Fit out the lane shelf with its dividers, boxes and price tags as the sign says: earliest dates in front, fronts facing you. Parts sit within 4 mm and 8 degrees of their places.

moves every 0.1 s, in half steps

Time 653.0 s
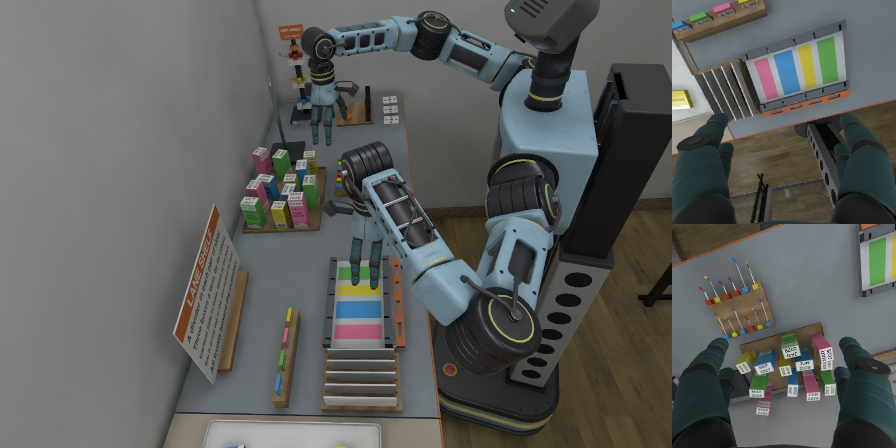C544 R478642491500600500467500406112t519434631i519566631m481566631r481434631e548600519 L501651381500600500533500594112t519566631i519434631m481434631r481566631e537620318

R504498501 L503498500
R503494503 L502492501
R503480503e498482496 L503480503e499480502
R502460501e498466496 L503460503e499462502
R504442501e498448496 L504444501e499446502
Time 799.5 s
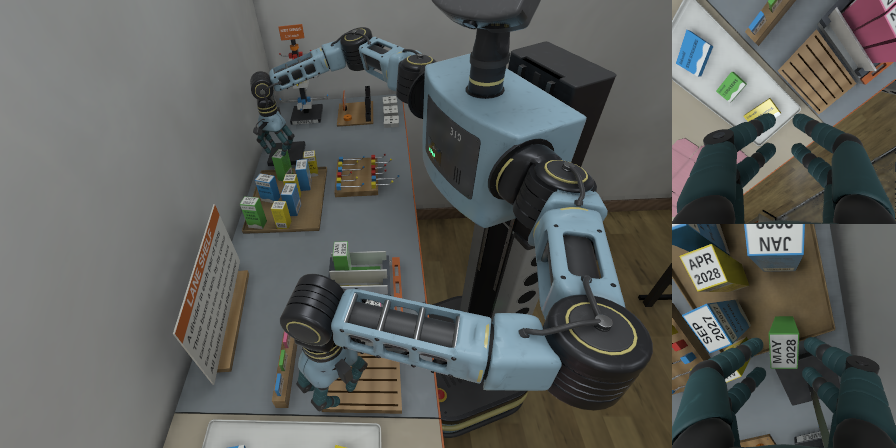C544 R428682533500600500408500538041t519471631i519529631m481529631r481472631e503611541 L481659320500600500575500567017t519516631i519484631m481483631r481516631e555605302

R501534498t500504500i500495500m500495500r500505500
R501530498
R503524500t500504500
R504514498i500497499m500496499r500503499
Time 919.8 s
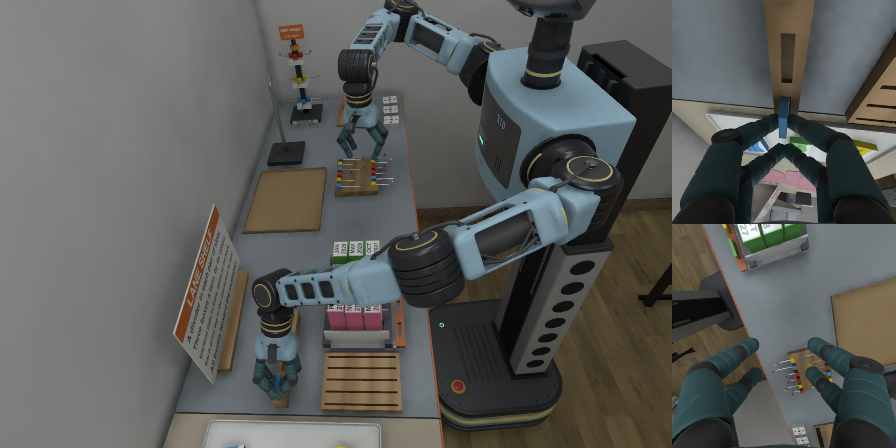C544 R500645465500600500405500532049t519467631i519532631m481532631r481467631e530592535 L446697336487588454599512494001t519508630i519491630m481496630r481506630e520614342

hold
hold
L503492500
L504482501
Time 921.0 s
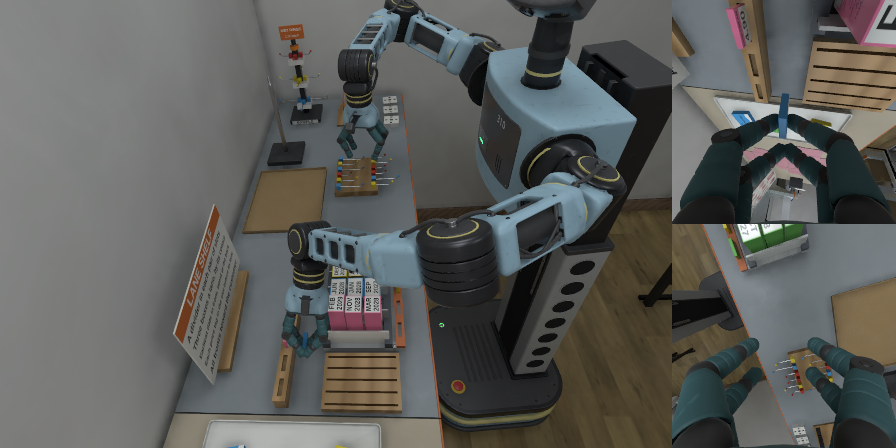C544 R500645465501600500405501532049t519467631i519532631m481532631r481467631e530592535 L463677348483586452599516494001t519508630i519491630m481496630r481506630e527598331

L616430573496498505500
L616436573495498503500
L619452576495498503500
L622466578493498505500
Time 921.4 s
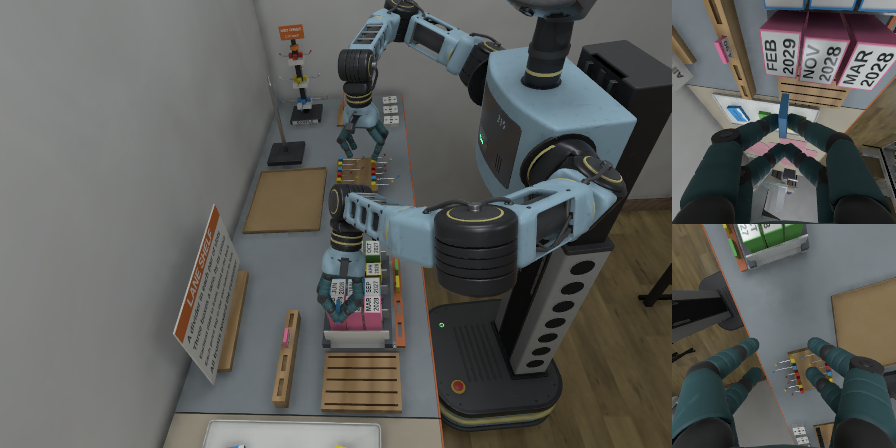C544 R500645465501600500405501532049t519467631i519532631m481532631r481467631e530592535 L483666361480584449598520494001t519508630i519491630m481496630r481506630e531590329

L625484581495498506500
L625500581495498506500
L619524576496500505500
L612548569495500503500e453516570
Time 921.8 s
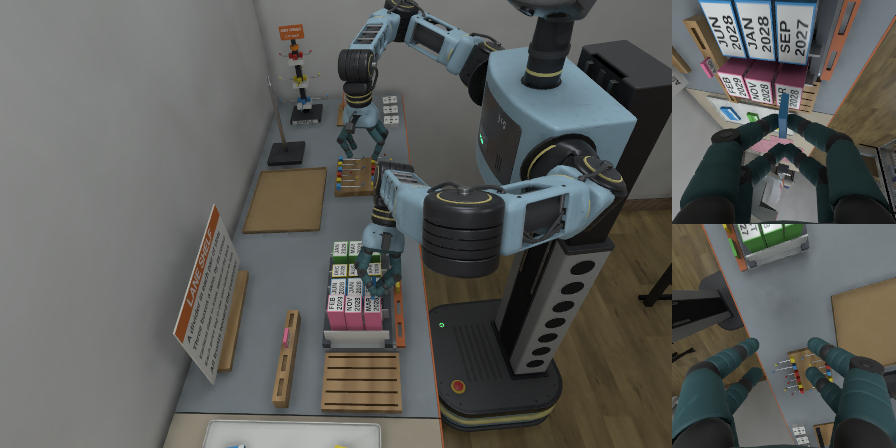C544 R500645465501600500405500532049t519467631i519532631m481532631r481467631e530592535 L502667374477581447597523493001t519508630i519491630m481496630r481506630e528588334

L598576560e447534581
L584596553497498503500
L561606542
L542608531
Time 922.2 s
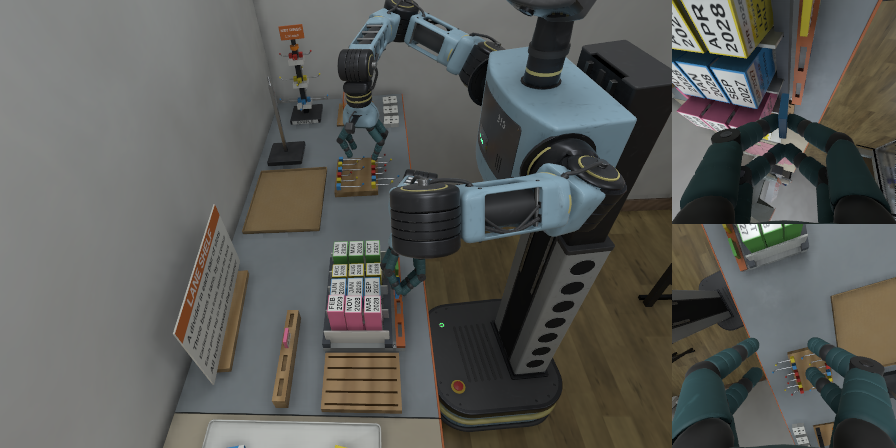C544 R500645465500600500405500532049t519467631i519532631m481532631r481467631e530592535 L514681382476580445597525493001t519508630i519491630m481496630r481506630e519595347

L520596520500500500500
L505580510
L496556505
L494534500t500478487i500535475
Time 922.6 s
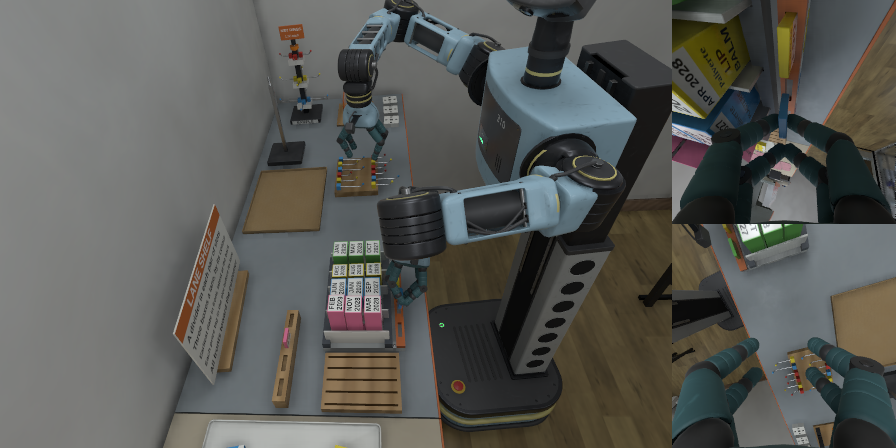C544 R500645465500600500405500532049t519467631i519532631m481532631r481467631e530592535 L515694384476579444597525493001t519508630i519491630m481496630r481506630e516605354

L497518500
hold
hold
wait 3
L501502498500500497500
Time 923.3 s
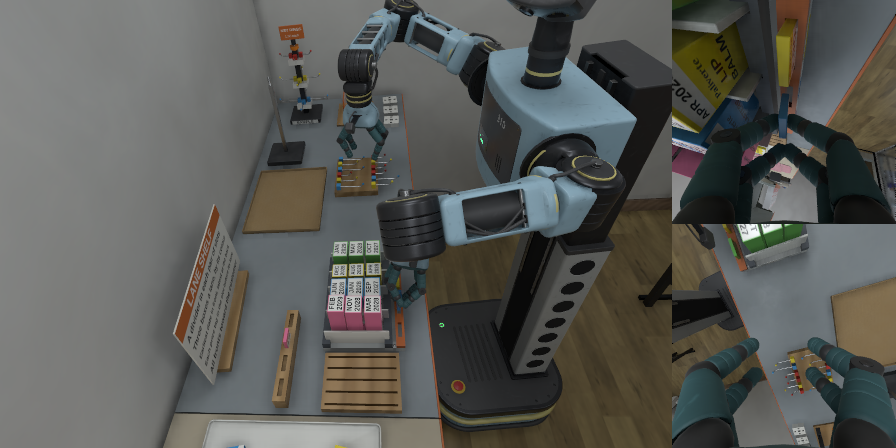C544 R500645465500600500405500532049t519467631i519532631m481532631r481467631e530592535 L515695384476580445597525493001t519508630i519491630m481496630r481506630e516606355

L501504498500500494500
L500508497498500493500
L500510497498500493500
L500510500
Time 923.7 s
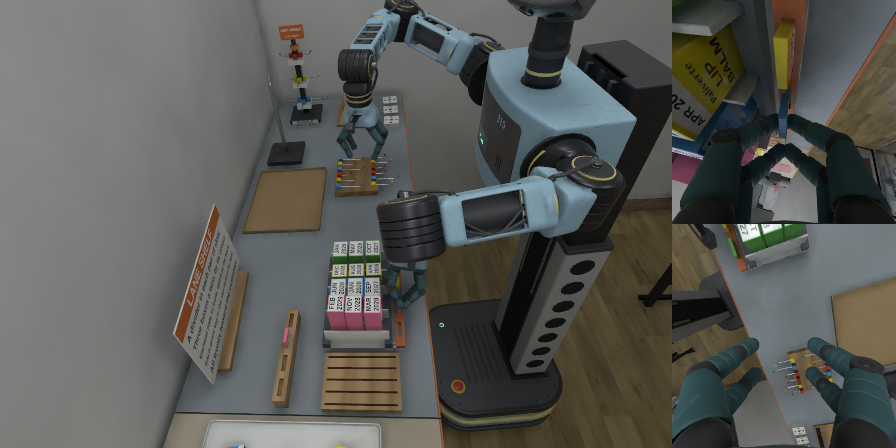C544 R500645465500600500405500532049t519467631i519532631m481532631r481467631e530592535 L515696384478580444597521493001t519508630i519491630m481496630r481506630e516607355

L503508503
L503506505
L503506505
L503506503505500504500
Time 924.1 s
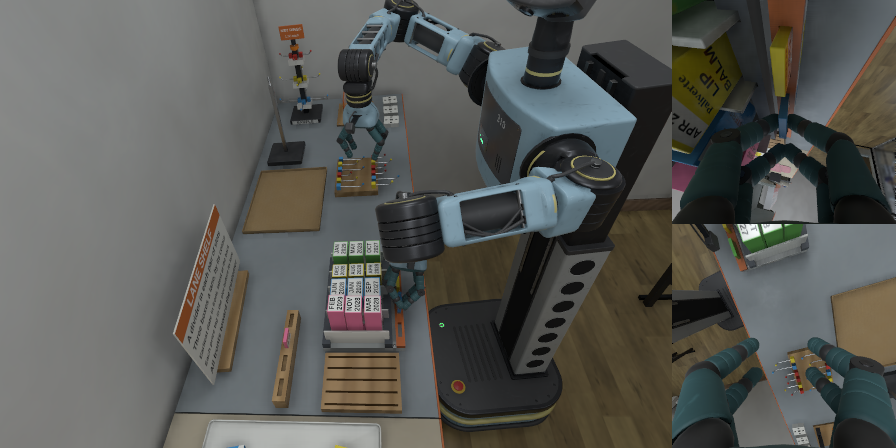C544 R500645465500600500405500532049t519467631i519532631m481532631r481467631e530592535 L515697384479580444598520493001t519508630i519491630m481496630r481506630e515608356

L503508500508502507500
L502510494512502510500
L502510491516502511500
hold
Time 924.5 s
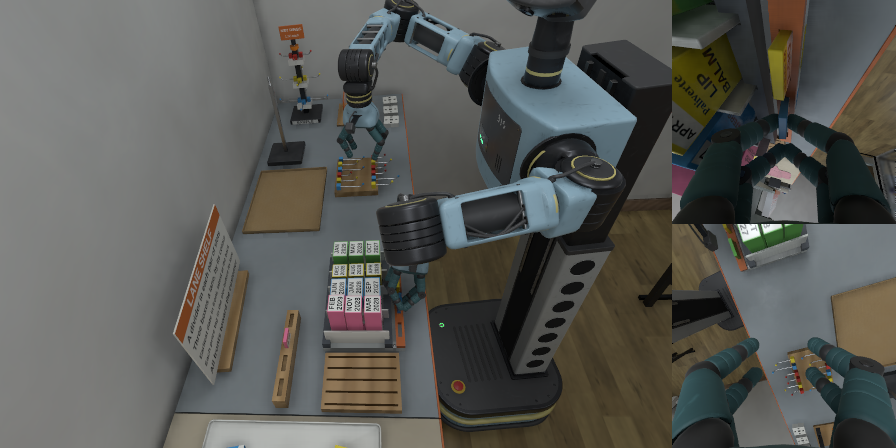C544 R500645465500600500405500532049t519467631i519532631m481532631r481467631e530592535 L515699384476581447597524493001t518508630i519491630m481496630r481506630e516608353

hold
hold
hold
hold
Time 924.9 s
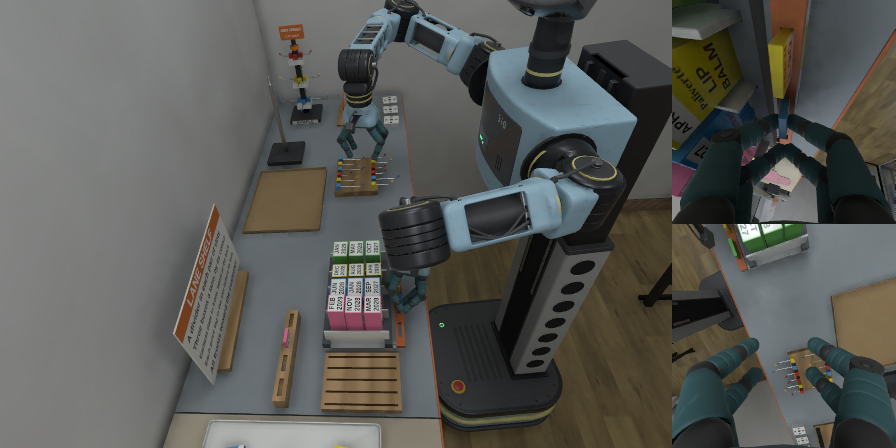C544 R500645465500600500405500532049t519467631i519532631m481532631r481467631e530592535 L515699384473583451596527494001t518508630i519491630m481496630r481506630e516607352

L500504497503502505500
L501510496506502508500
L501514496508502507500
L500516497
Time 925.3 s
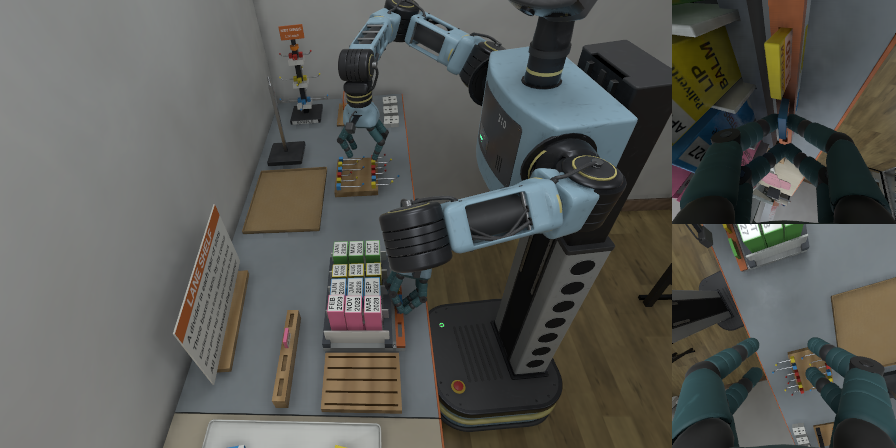C544 R500645465500600500405500532049t519467631i519532631m481532631r481467631e530592535 L515701383471584454595530494001t518508630i519491630m481496630r481506630e517607351

L498514499
hold
hold
Lt501479488i500536474
Lt501478487i500535476
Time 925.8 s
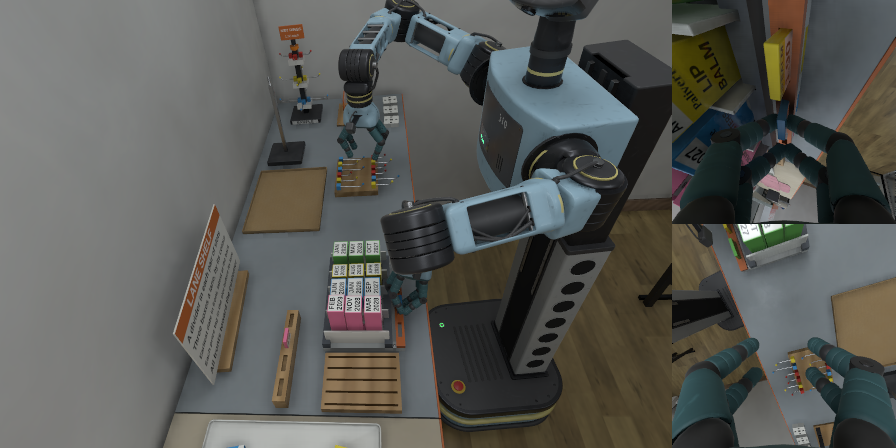C544 R500645465500600500405500532049t519467631i519532631m481532631r481467631e530592535 L515701383470584455595531494001t518508629i519490630m481496630r481506630e517608350

hold
hold
L500506500
L500504500t500483491i500528483m500525483r500474483
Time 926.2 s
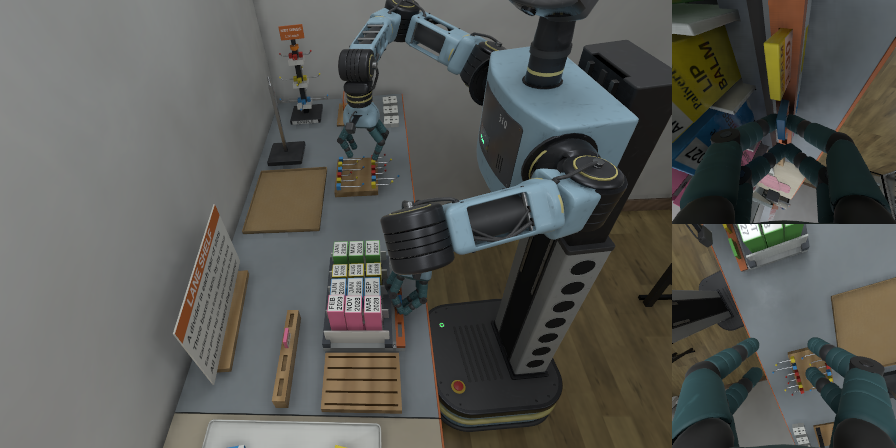C544 R500645465500600500405500532049t519467631i519532631m481532631r481467631e530592535 L515701383470584455595531494001t518507629i519490630m481496630r481506630e517608350

L500502500t500494497i500510495m500509495r500490495
L500500500t500501500i500499500m500499500r500501500
L500498500t500503500i500497500m500497500r500503500
L501492498t500504500i500497500m500497500r500504500
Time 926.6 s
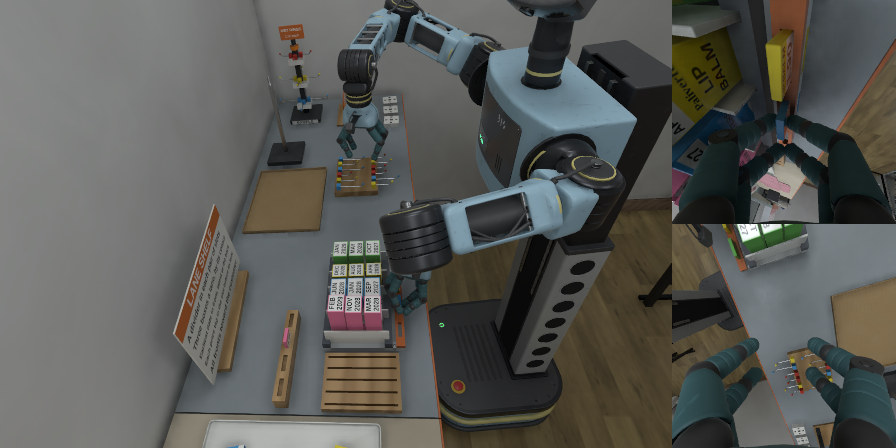C544 R500645465501600500405501532049t519467631i519532631m481532631r481467631e530592535 L514701384470584455595530494007t518510630i519487631m481493630r481509630e517608350

L504478498
L507462498i500499500
L510438498t501500501i500501500m500495500r500503500
L507416495t501504501i500498500m500492500r500506500
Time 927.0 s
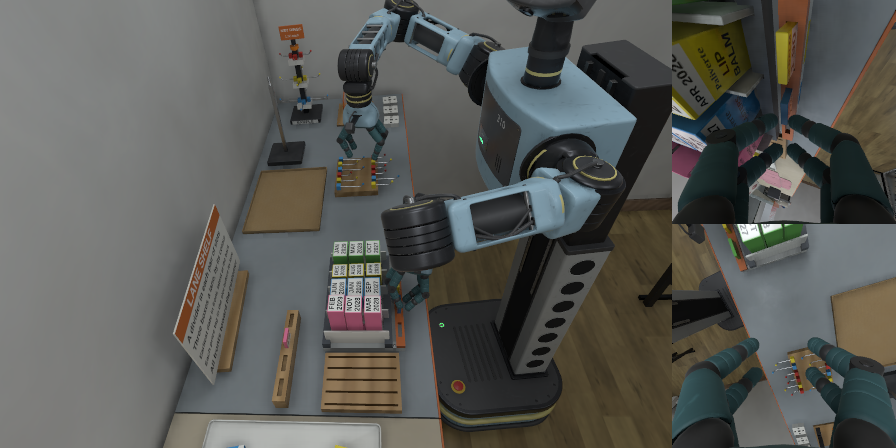C544 R500645465500600500405500532049t519467631i519532631m481532631r481467631e530592535 L515694383470584455595530494010t518512630i519486631m481490630r481512630e517604349

L484400489498498499500
L457394482498498496500t500504501i500497500m500494501r500504501
L424400475498500493500
L400412469499500492500
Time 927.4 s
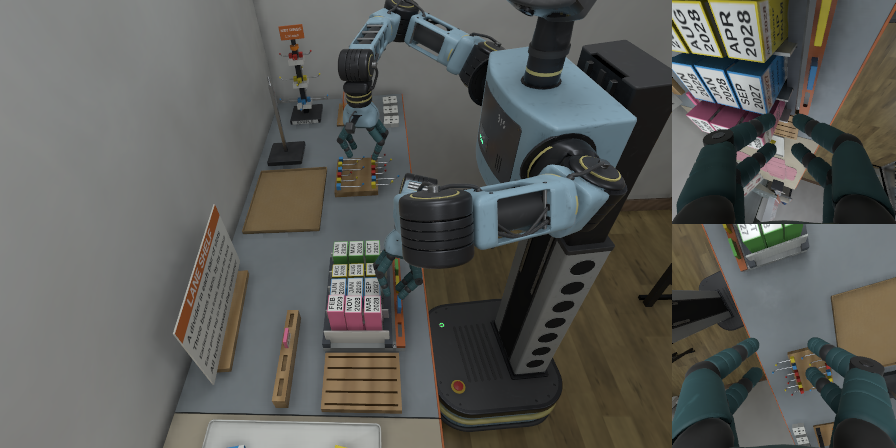C544 R500645465500600500405500532049t519467631i519532631m481532631r481467631e530592535 L508678381473584454596528494017t518516631i519483631m481484631r481516631e522594342

L381432464499500492500t500501500r500501500
L368452461499500492500
L359472458499500492500
L355486457498500490500
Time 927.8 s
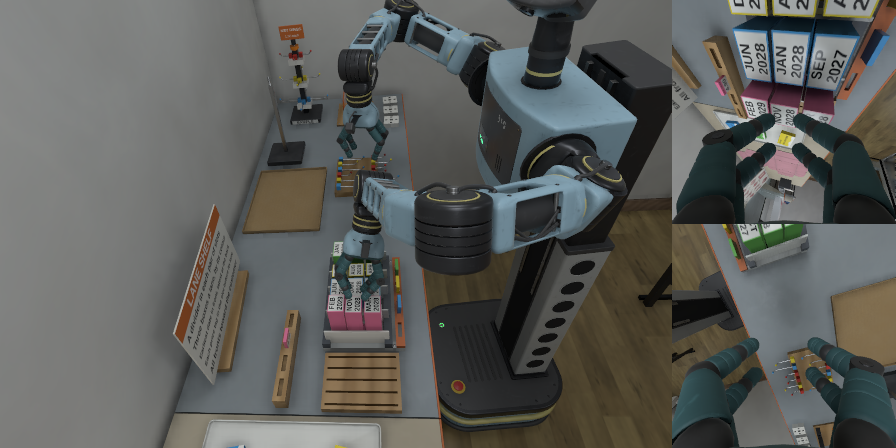C544 R500645465500600500405500532049t519467631i519532631m481532631r481467631e530592535 L487671375478586454597522494018t518517631i519483631m481483631r481517631e526590336

L356502459499500492500
L361518460499500492500
L368542461499500492500
L377562463499502492500
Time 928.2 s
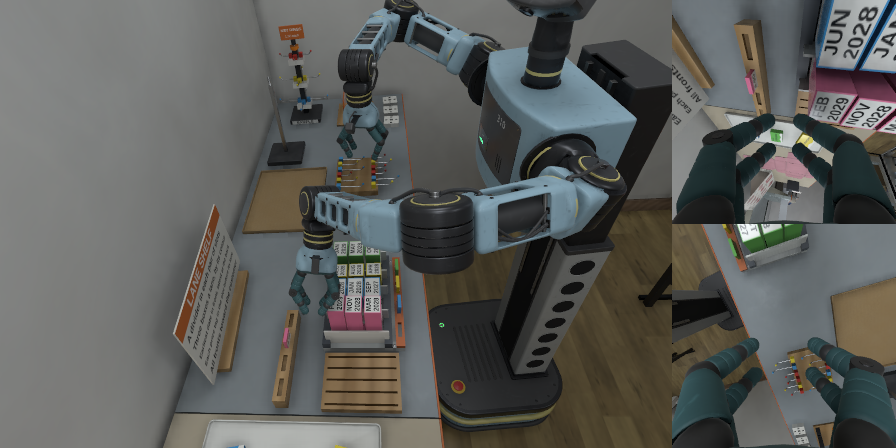C544 R500645465500600500405500532049t519467631i519532631m481532631r481467631e530592535 L468673369483587454598517495018t518517631i519483631m481483631r481517631e522595341

L390580466500502494500
L401584471498502496500
L427574477500502497500
L452556485
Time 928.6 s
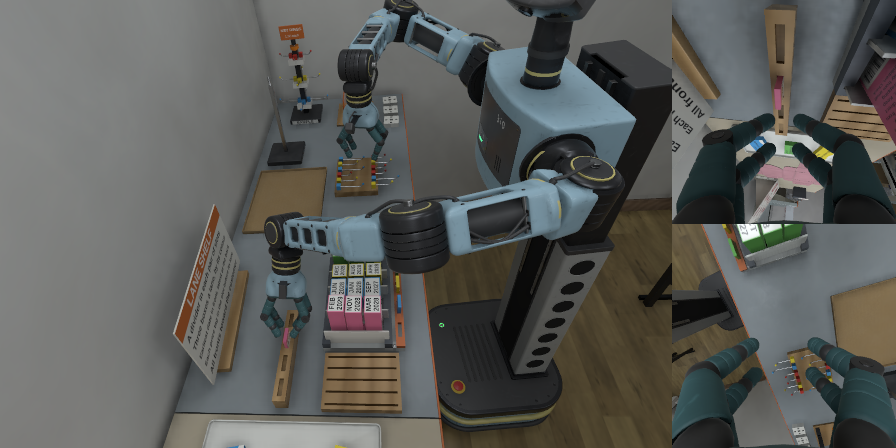C544 R500645465500600500405500532049t519467631i519532631m481532631r481467631e530592535 L450687364487588454599512495018t518517631i519483631m481483631r481517631e517606350

L477534493
hold
hold
L501502498
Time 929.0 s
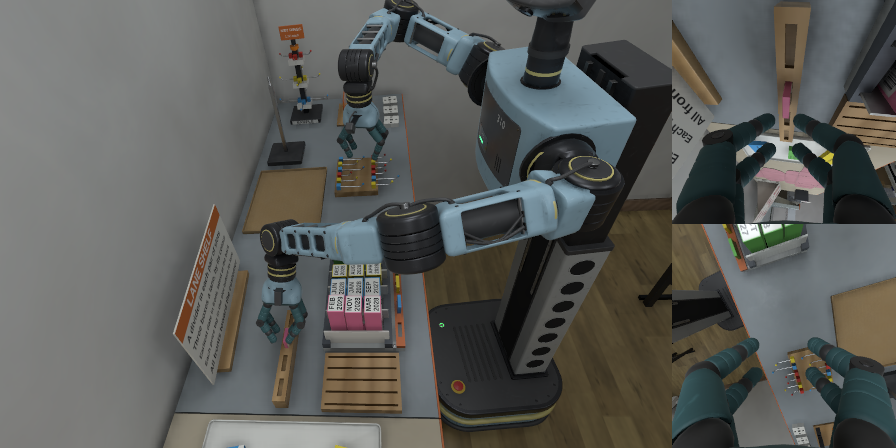C544 R500645465500600500405500532049t519467631i519532631m481532631r481467631e530592535 L448690364487588454599512494018t518517631i519483631m481483631r481517631e516610353

hold
hold
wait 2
L503506500
L503514500
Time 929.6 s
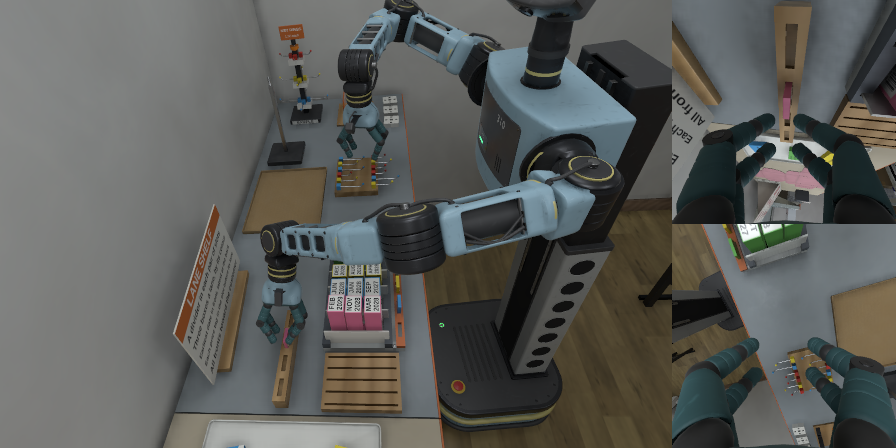C544 R500645465500600500405500532049t519467631i519532631m481532631r481467631e530592535 L448690363486588454599512494018t518517631i519483631m481483631r481517631e516610353

L503526500
L504534501t500496500i500504500m500505500r500495500
L504532501
L503522500t500496500i500504500m500505500
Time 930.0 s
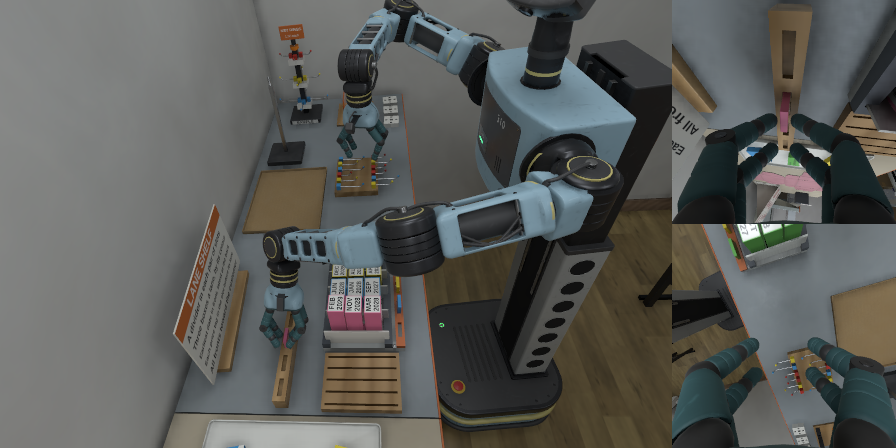C544 R500645465500600500405500532049t519467631i519532631m481532631r481467631e530592535 L448695364487588454599512494012t518514631i519486631m481487631r481514631e516613355

L503512500t500496500i500504500m500505500r500495500
Lt500496500i500504500m500505500r500495500
Lt500496500i500504500m500505500r500495500
L503500500t500499500i500499500m500505500r500495500
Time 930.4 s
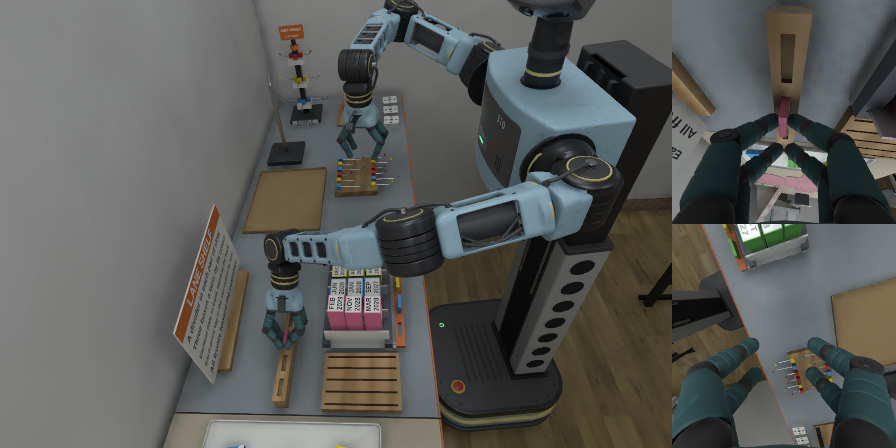C544 R500645465500600500405500532049t519467631i519532631m481532631r481467631e530592535 L448696364486588454599512494006t518510631i519489631m481492631r481508631e516614355

Lt500501500i500499500m500504500r500495500
Lt500491496i500514494m500513494r500488494
Lt500482490i500528484m500526483r500475484
Lt500475485i500536475m500534473r500466474
Lr500468475
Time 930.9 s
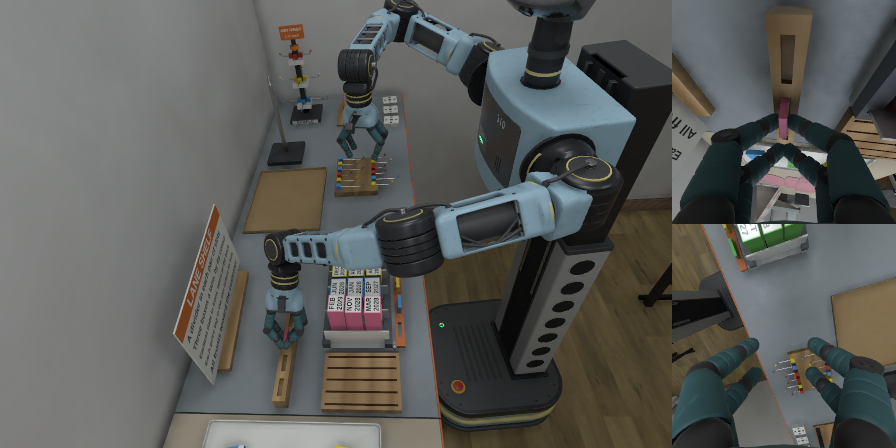C544 R500645465500600500405500532049t519467631i519532631m481532631r481467631e530592535 L448697364486588454599512494001t518508630i519491630m481496630r481505630e516615355

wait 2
L501492498t500478487
L504480498
L511458499
L523436501499500502500
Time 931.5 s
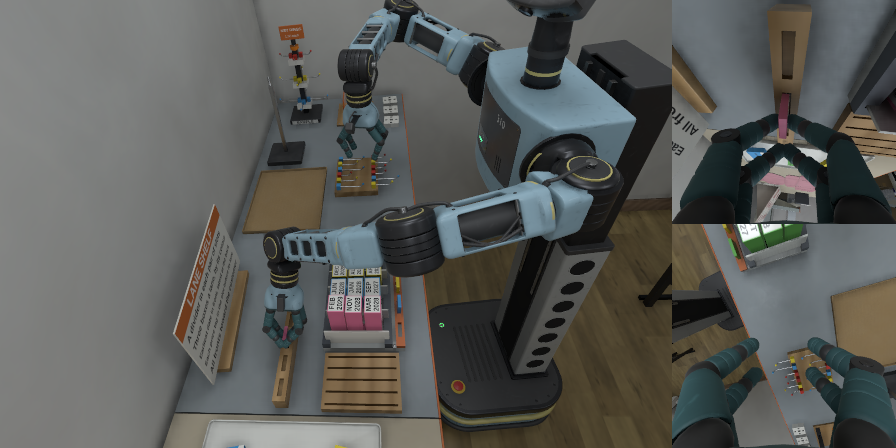C544 R500645465500600500405501532049t519467631i519532631m481532631r481467631e530592535 L448694364486588454599512494001t518508630i519491630m481496630r481505630e516613354

L543414502
L566400503497500503500
L585392505496498505500e534408439
L603394506495498506500e541414437
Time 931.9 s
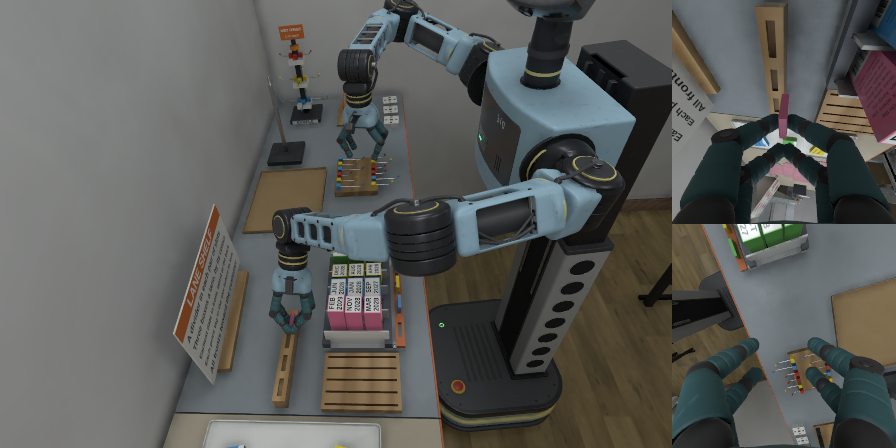C544 R500645465501600500405501532049t519467631i519532631m481532631r481467631e530592535 L456680364484587453599514494001t518508630i519491630m481496630r481505630e519601345

L615406507495498506500e544422443
L625422507495498506500
L635446508493498505500
L645468509492498506500
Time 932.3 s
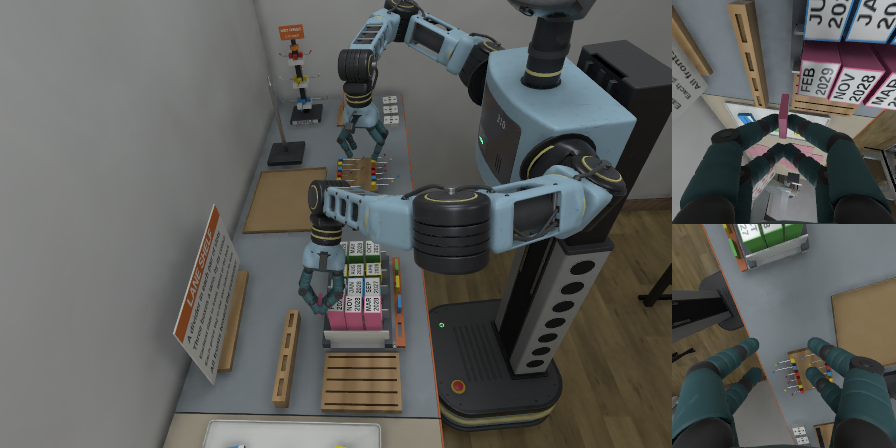C544 R500645465501600500405501532049t519467631i519532631m481532631r481467631e530592535 L474666366480585451598519494001t518508630i519491630m481496630r481505630e526590336

L650486510492498506500
L651498508493498508500
L643518509495498506500
L633542508493498505500
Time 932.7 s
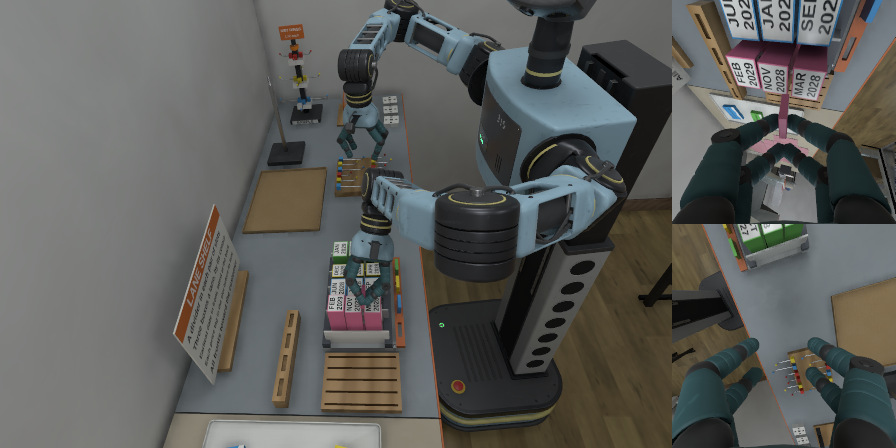C544 R500645465501600500405501532049t519467631i519532631m481532631r481467631e530592535 L497665367477582448597523493001t518508630i519491630m481496630r481505630e531587331

L613572507495498503500
L594598507495498503500e459544533
L567610505e455558543
L546612505499500502500
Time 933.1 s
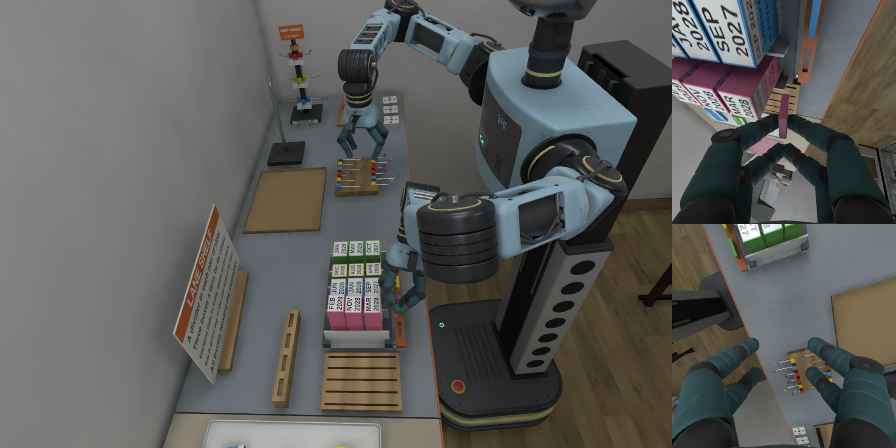C544 R500645465500600500405500532049t519467631i519532631m481532631r481467631e530592535 L513679368475580445596526493001t518508630i519491630m481495630r481505630e526593335

L521598503
L506582502
L497558500
L496536499e496534502
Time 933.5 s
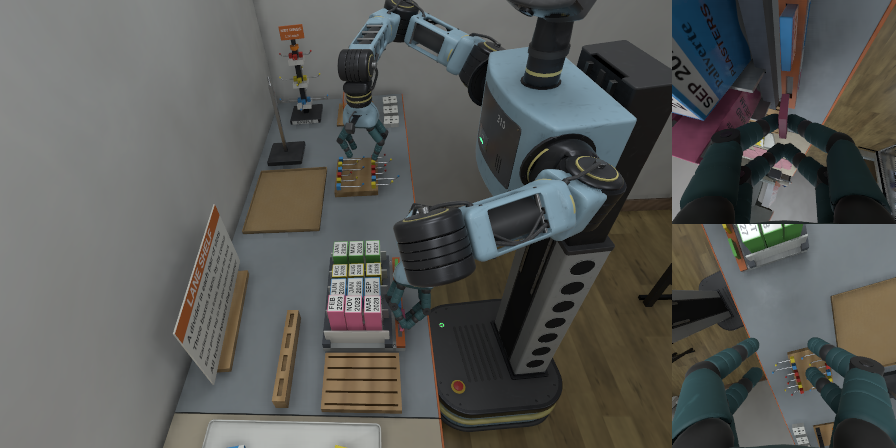C544 R500645465500600500405500532049t519467631i519532631m481532631r481467631e530592535 L515692369475579444596526493001t518508630i519491630m481495630r481505630e521601340

L497518500
hold
hold
L503500500
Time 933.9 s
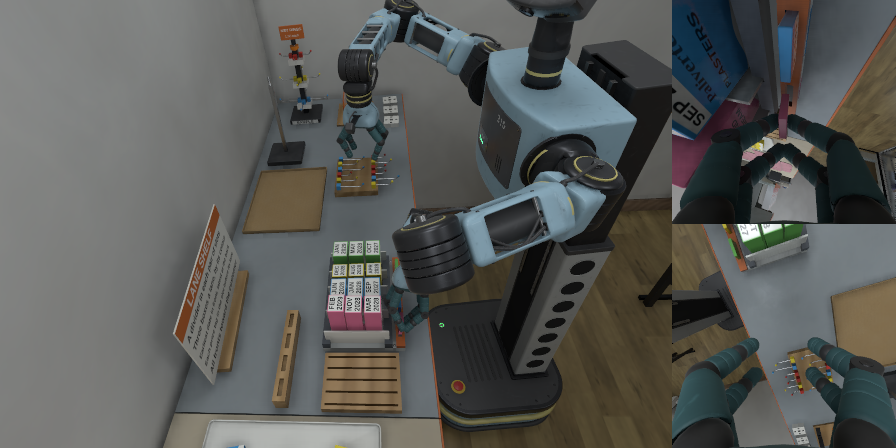C544 R500645465500600500405500532049t519467631i519532631m481532631r481467631e530592535 L514695369475579445596526493001t518508630i519491630m481495630r481505630e521604340

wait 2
L501502498500500497500
L500506500500500494500
L500510500498500493500e500514497
L502512501498500493500e500520497
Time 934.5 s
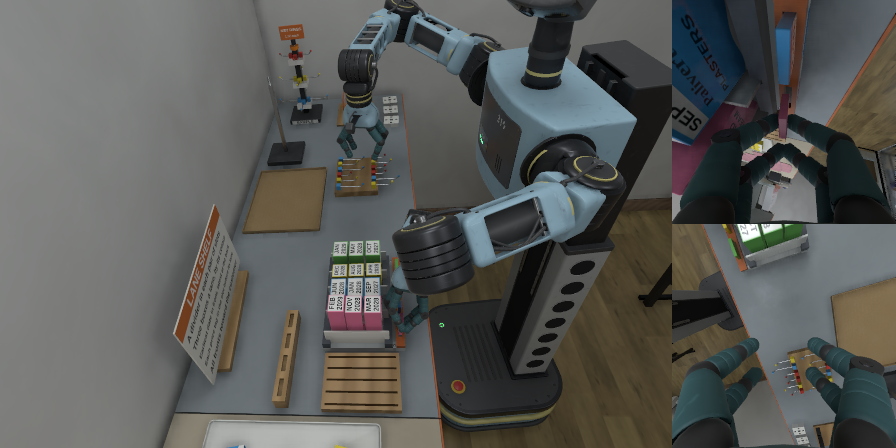C544 R500645465500600500405500532049t519467631i519532631m481532631r481467631e530592535 L514696369476580445597524493001t518508630i519491630m481495630r481505630e521605339

L502512501e502526491
L502510504e501524496
L503506505e501520496
L503504505e500512497
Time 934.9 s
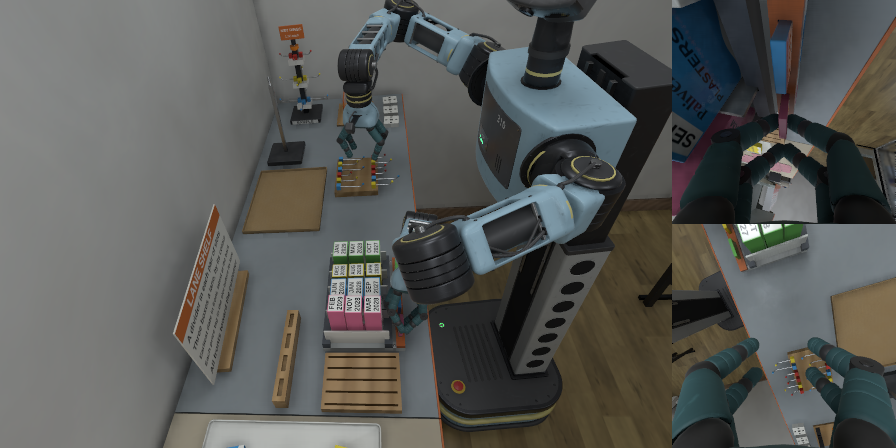C544 R500645465500600500405500532049t519467631i519532631m481532631r481467631e530592535 L514698369478580444597521493001t518508630i519491630m481495630r481505630e521608339

L503506503505500504500e502506494
L503508500509502508500
L503510497512502513500
L502508494514502515500e516508469
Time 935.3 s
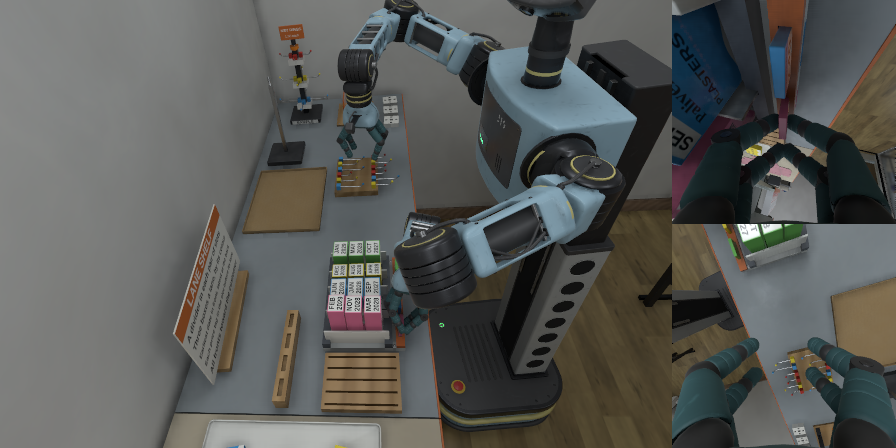C544 R500645465500600500405500532049t519467631i519532631m481532631r481467631e530592535 L514699369475581447597525493001t518508630i519491630m481495630r481505630e522609337

L502506494511502512500e515508470
hold
hold
L500502500502500501500
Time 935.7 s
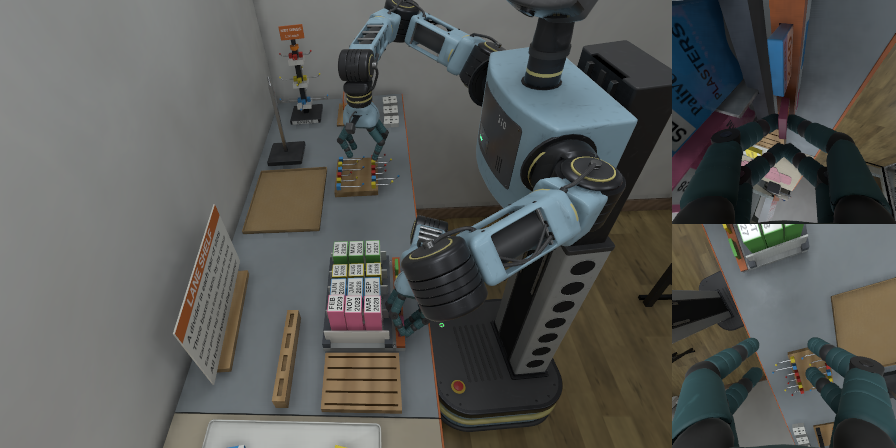C544 R500645465500600500405500532049t519467631i519532631m481532631r481467631e530592535 L514699369471582451595530493001t518508630i519491630m481495630r481505630e524610334

hold
hold
L500506497503500505500e508510488
L501510496506502508500t501478488i500535475e513518482
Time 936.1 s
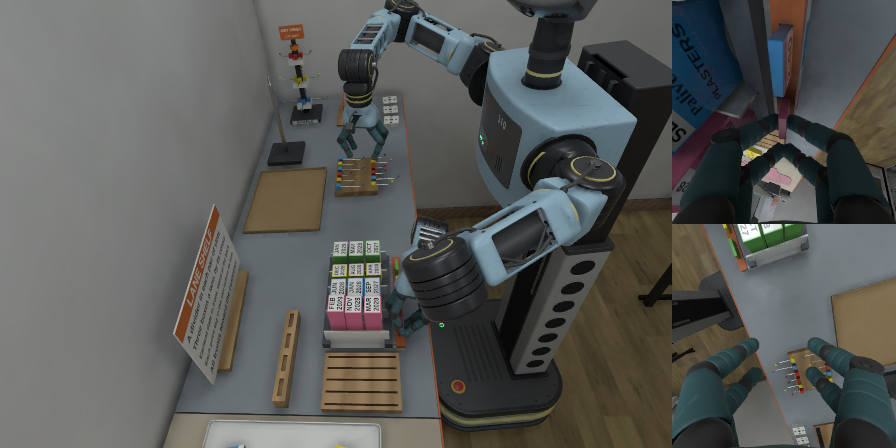C544 R500645465500600500405500532049t519467631i519532631m481532631r481467631e530592535 L514700369470582452595531494001t518508630i519491630m481495630r481505630e524611333

L501514496506502508500e514520478
L500516497e511524484
L500514500503500503500
hold
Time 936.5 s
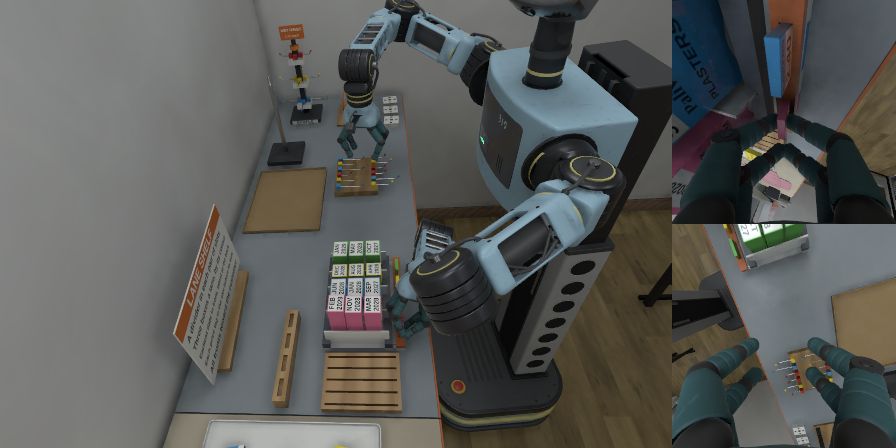C544 R500645465500600500405500532049t519467631i519532631m481532631r481467631e530592535 L514701368467583454594534494001t518508629i519490630m481495630r481505630e526613330

Lt500478487i500535476
hold
hold
L498508499
